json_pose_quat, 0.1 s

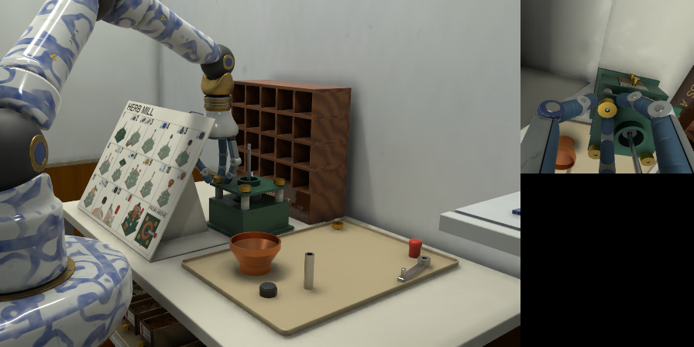R 538 251 940, 0 -1 -100, 97 -25 0, 30, tips 0 -23 147, 20 11 147, -20 11 147. Base. Camera -52 -717 1219, 57 79 -23, 81 -59 1
{"arm": {"position": [0.538, 0.251, 0.940], "rotation": [0.004, 0.791, 0.612, -0.002], "gripper": 0.030, "thumb": [0.000, -0.023, 0.147], "index": [0.020, 0.011, 0.147], "middle": [-0.020, 0.011, 0.147]}, "base": [0.000, 0.000, 0.000]}

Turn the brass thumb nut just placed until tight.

{"arm": {"rotation": [0.004, 0.777, 0.630, -0.003], "gripper": 0.029}}
